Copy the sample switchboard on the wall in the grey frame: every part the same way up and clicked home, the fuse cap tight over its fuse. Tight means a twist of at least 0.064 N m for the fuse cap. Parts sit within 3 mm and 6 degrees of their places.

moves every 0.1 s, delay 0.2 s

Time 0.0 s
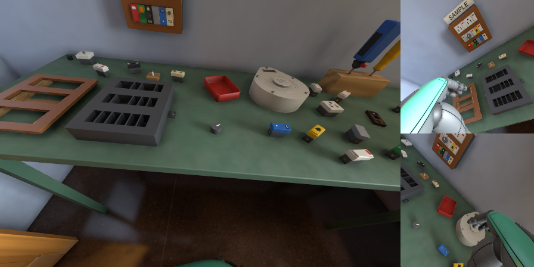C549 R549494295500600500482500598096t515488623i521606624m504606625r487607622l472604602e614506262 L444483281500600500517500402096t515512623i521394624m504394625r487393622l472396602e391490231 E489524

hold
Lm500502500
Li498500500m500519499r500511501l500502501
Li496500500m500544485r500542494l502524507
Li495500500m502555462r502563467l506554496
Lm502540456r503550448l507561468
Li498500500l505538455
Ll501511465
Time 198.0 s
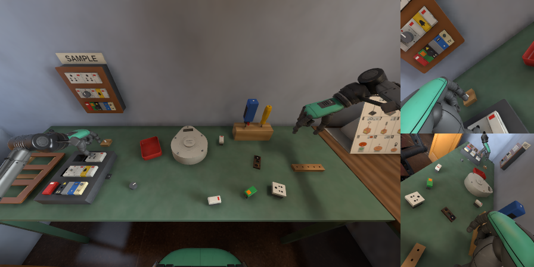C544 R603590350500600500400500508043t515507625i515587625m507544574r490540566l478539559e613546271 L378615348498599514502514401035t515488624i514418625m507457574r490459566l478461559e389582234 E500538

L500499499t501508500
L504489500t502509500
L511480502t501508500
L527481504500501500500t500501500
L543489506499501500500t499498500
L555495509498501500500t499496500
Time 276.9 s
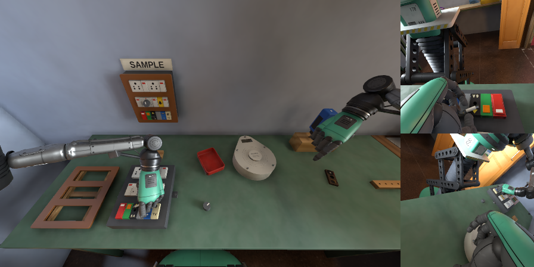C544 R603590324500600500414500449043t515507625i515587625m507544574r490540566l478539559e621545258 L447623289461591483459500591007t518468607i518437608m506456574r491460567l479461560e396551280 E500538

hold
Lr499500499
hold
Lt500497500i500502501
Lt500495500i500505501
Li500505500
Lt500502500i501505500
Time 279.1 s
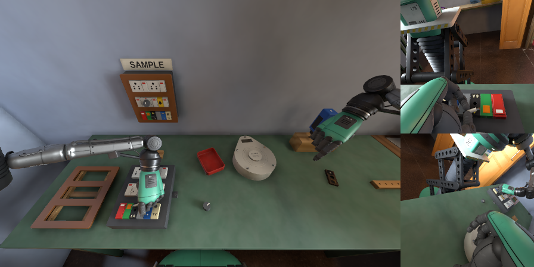C544 R603590324500600500414500449043t515507625i515587625m507544574r490540566l478539559e621545258 L447623289461591482458500591000t518465606i519448607m507456567r490459560l478460554e396551280 E500538

Lr500499501
hold
Lt500497499
Li500503499m500500499r500500499l501500499
L500498499m500500498
L500496499t500496499r499500498l500500498
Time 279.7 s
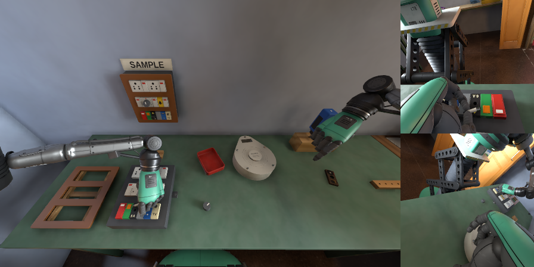C544 R603590324500600500414500449043t515507625i515587625m507544574r490540566l478539559e621545258 L447623289461591482458500591000t518465606i519448607m507456568r490458560l478460555e396551280 E500538

L499493500i501503498m500500498
L499492500m500500499
L500494500t500498499m500500501l501500500
Li500503498r500500501l501500501
Lm500500502
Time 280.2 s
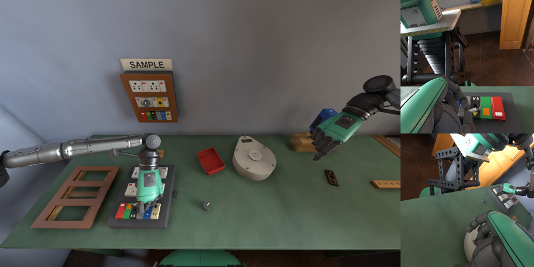C544 R603590324500600500414500449043t515507625i515587625m507544574r490540566l478539559e621545258 L447620289462591482458500591000t518464606i520448608m507456566r490458559l479459553e395550279 E500538

Lr500500501l500500501
Lt501497499
L500496500t501496498i501504497m500500499
L500492500m500500498r500499498l500500499
L500487500i501505497l500499498
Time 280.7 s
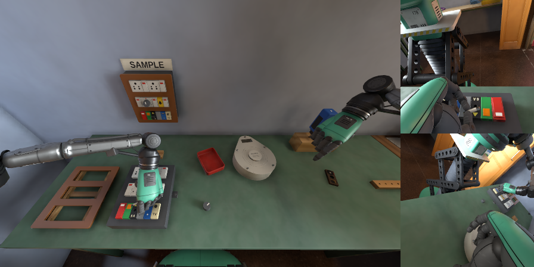C544 R603590324500600500414500449043t515507625i515587625m507544574r490540566l478539559e621545258 L447619289461591482458500591000t518464606i519448608m507456567r490458560l478460554e395550279 E500538

L500483500m500499498r500499498
L500482500
L499483500e498491500
L500489500
L500496499
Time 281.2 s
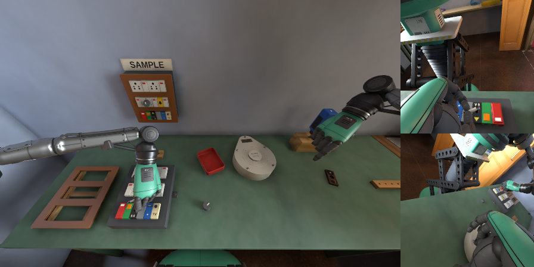C544 R603590324500600500414500449043t515507625i515587625m507544574r490540566l478539559e621545258 L447611289462591482458500591000t518464606i519448608m507455564r490457558l478459552e393547279 E500538

hold
hold
hold
Le500509498
Le499519494
L500500500e500524492
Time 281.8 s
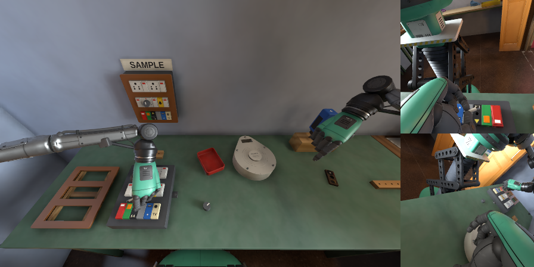C544 R603590324500600500414500449043t515507625i515587625m507544574r490540566l478539559e621545258 L447610289462591482458500591000t518464606i519448608m507455564r490457558l478459552e393547278 E500538

Le501524492
Le502524492
Le503525491
Le504523491
L500500504501500498500
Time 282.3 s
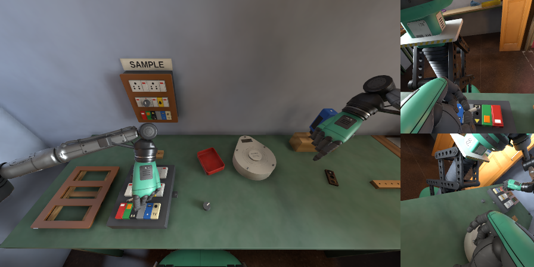C544 R603590324500600500414500449043t515507625i515587625m507544574r490540566l478539559e621545258 L447610289461591482458500591000t518464606i519448608m507455564r490457558l478459552e394560274 E500538

L500500511502500496500
L498499530505499490500
L498498549508498483500
L497498560511497477500t499495499m500500499r500500499
L496499562513497473500t500494498i502506496l501500499
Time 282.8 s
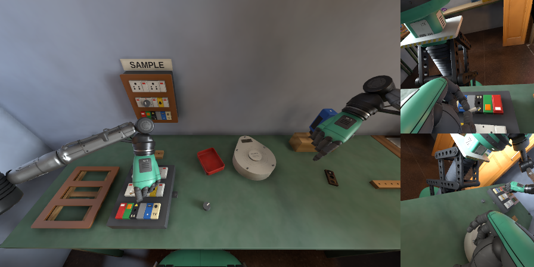C544 R603590324500600500414500449043t515507625i515587625m507544574r490540566l478539559e621545258 L447610301475596488456500590000t518464606i519448608m507455564r490457558l478459552e395562274 E500538

L495500554514496471500i502507495
L495500541515496471500t501493496i501508494r500499499
L495500521516496471500t501491496i499509494m500500499
L495501503517496471500t502490494
L495503482517496471500t501490495i500506497
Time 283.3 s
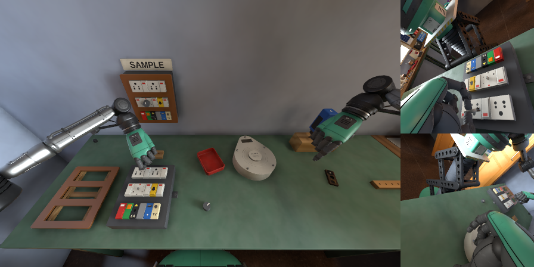C544 R603590324500600500414500449043t515507625i515587625m507544574r490540566l478539559e621545258 L446610326524596512451501587000t517462606i521451605m507455563r490457556l479459551e392563270 E500538

L495503464517496472500e461485438
L496503445517496472500t501491496e459463429
L496502434516496473500
L498501452510497482500i500507496
L500500481504498492500
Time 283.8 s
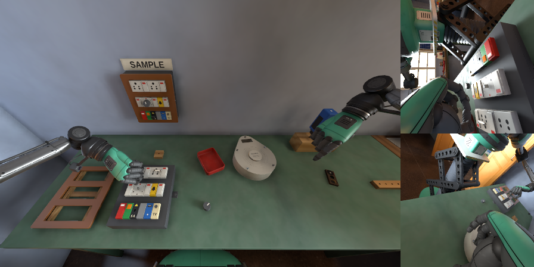C544 R603590324500600500414500449043t515507625i515587625m507544574r490540566l478539559e621545258 L446611307563566541446500584000t517460605i521451606m507455563r490457556l479459551e374550238 E500538

L501500498t501495498i499504498m500499498r500499498l500499499
Lt501499500i499500500m500499499
Lt501499499i500500499m500500502r500501501l500500501
Lt501499499m500501504r500502503l501501503
Lm500502505r500502504l501502503
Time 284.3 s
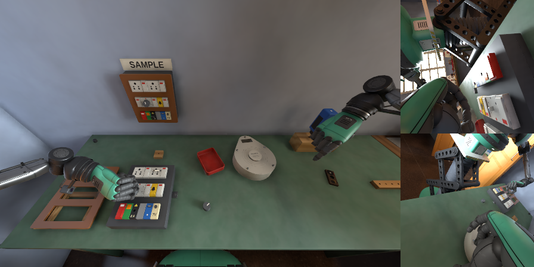C544 R603590324500600500414500449043t515507625i515587625m507544574r490540566l478539559e621545257 L446611302567560544444501583000t517461606i519450607m507454562r490456555l478458550e372544235 E500538

Rt500499500i500502500 Lr500501503l501501503
Rt500494500i499508500 Li500501500
Rt500487500i500514500 Lm499500501l500500501
Rt500484499i500514499
Rt501487498i501510498 Lm500500501
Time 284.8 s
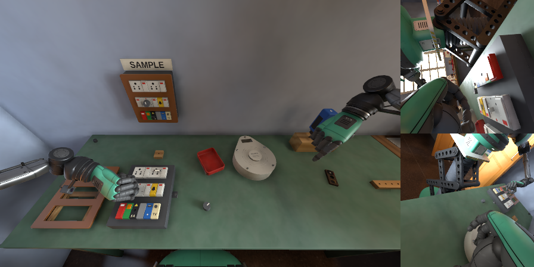C544 R603590324500600500414500449054t515500625i515596626m507544574r490540566l478539559e621545258 L446611302567560544444501583000t517461606i519449607m507456567r490458560l479459554e372544235 E500538

hold
Lr500500501
Rt500499500
Rt500501500i500498500
R497500500500501500500t499507501i499493501 L500497500t500503503i499496504m500500502l501501501
R492500500499503500500t500513502i500488501 L500492500t499514509i498483508m500501503r500501503l500500502
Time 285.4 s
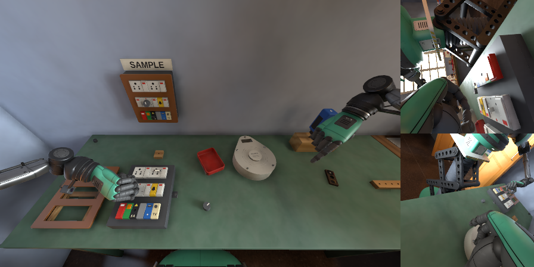C544 R603590324500600500414500449072t515487623i516604624m507544574r490540566l478539559e621545258 L446611302567560544444501583000t517461606i519449607m507457568r490458561l478460554e372544235 E500538

R479500500498509499500t500514501i500491499 L496480501499500502500t498526512i496468512m500501504r500502504l500500503
R465500500497515498500 L490466503498501504500t497527509i497472507m500501503l500500503
R451500499497520498500i500493490 L477454509494503510500i498481504m499499504r500500502
R441500499496525498500t500501497i501489483 L462448516489504517500r500500502
R436500500495527499500t500506492i501490484 L448452522486505523500t500503500l500501501
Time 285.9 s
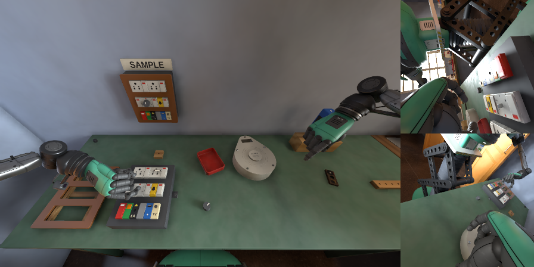C544 R593590324502600496407500463048t515504625i515589625m507544574r490540566l478539559e622545256 L443600303564564542445500584035t515488619i515418619m507458572r490460565l478460558e371538234 E500538

R436500500494527500500t500511484i501491491 L442463526485505526500r500500501
R449500500496522501500t500510485i501490498 L452478522487504523500
R466500501498515501500t500510490i501489500e500498501 L468491515491502517500t501500500
R477500500498511501500t501510496i500495500 L478499510494502513500
R479499499498509501500t501510498i500496500 L480501509495502511500e506497519
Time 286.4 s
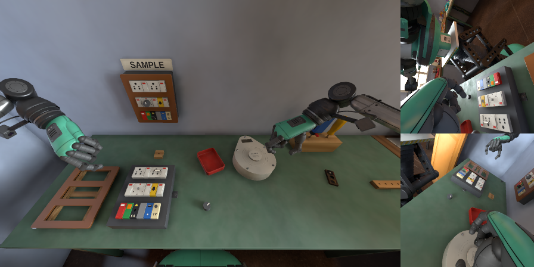C544 R563590323500599486400501505027t516515609i517571608m507544574r490540566l478539559e622546256 L418582312537590520451501587043t515493619i515413620m506456574r490460566l478461559e376549248 E500538

R478500499499509501500t501506499i500499499 L481501510495502511500e503482518
R477500500499510500500t500502498i501493497m500500499r500500499l500500499 L480501510495502511500e501471516
R473500500498512501500t500497500i500499500m499500500r500501500l501500500 L477506511495502512500e503472517
R468499500498514501500t501502500 L474510511494502513500e506474519
R465499500497515501500t501503501m500500501r500500501l500500501 L473514512494502513500e509478521
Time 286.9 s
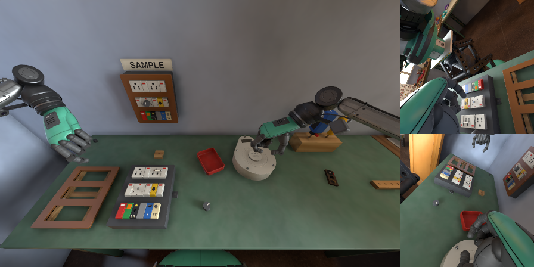C544 R551590323497598483403501523013t517526606i518563606m507544573r490540565l478539559e621547258 L406583317520597510454500589043t515493619i515413620m506456574r490460566l478461559e377541257 E500538

R459500500497517502500t501504500 L476514510495502512500e509484518
R449500500496522502500t500505498i501494498m500500499r500500499l500500499 L483512507497502509500e507492513
R441500499496526503500t500501500i500500501m500500501r499500500l501500500 L490509504498501506500
R437499499497528504500i500501500m500500501r499500500
R436500499497528504500m500500501r500500501 L499502500
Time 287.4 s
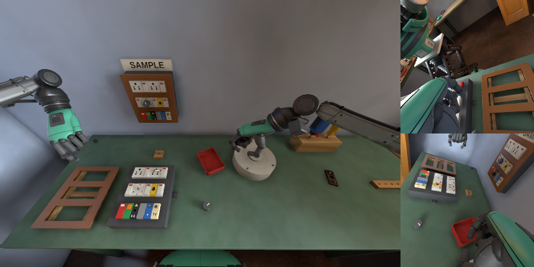C544 R529590322487597478415501553008t518530605i518562607m506544573r490540566l479539559e616550265 L393590321502600500456500590043t515493619i515413620m506456575r490460566l478461559e381534265 E500538

R437499499497528505500i500501500 L500500500
R437502499498528506500
R437507498498528506500
R437516498499528506500e449528528
R437527498499528506500e442534522
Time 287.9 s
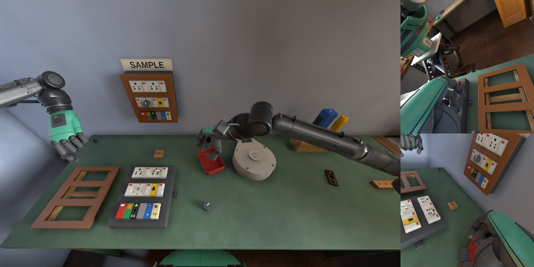C544 R495591321469593482450500587010t518529606i518565608m506544575r490540566l479539560e599560281 L393591321500600500457500590043t515493619i515413620m506456575r490460566l478461559e381535265 E500538

R440534498500526506500e439537513
R447535498501523505500e442535504
R460529498501518504500e454526499
R476519498501511502500
R490510499501506501500
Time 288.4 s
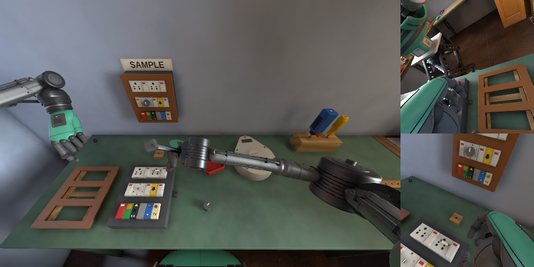C544 R464606321455589496492500600010t518529606i518565608m506544575r490540567l479539560e571576286 L393591321500600500457500590043t515493619i515413620m506456575r490460566l478461559e382535265 E500538

R497503500
hold
hold
R501501501499501500500t500502500i500498500
R502502503499502499500t500502499i500498499m500500499r500500499
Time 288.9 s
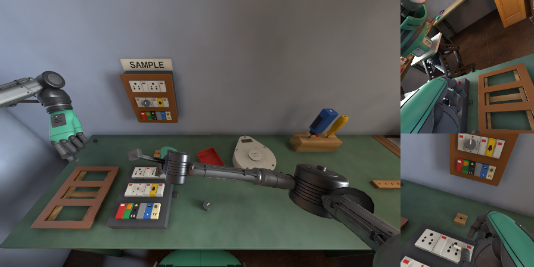C544 R459609321453588500500499600010t518529606i518565608m506544575r490540567l479539560e567578286 L393591321500600500457500590043t515493619i515413620m506456575r490460566l478461559e381535265 E500538

R501506503t500502500i500498500
R498511503500502500500t500502499i500498499
R496517502t500500501i500500501m500500501
R494519501m500500501
R494518500
